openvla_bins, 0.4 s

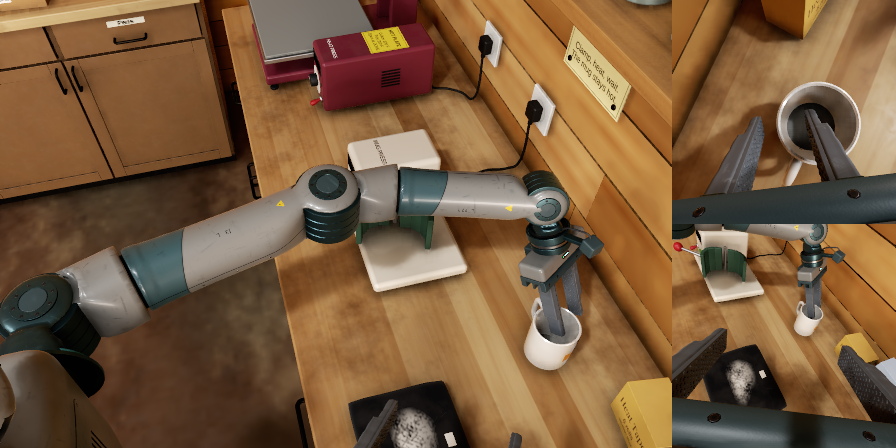R 127 231 661, 37 -21 90, 92 16 -35, 128. L 412 168 1060, 34 81 48, -71 55 -43, 48. Camera 1889, -4 -65 -76

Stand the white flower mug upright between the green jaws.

128 128 128 128 128 128 255 128 128 128 128 128 128 0
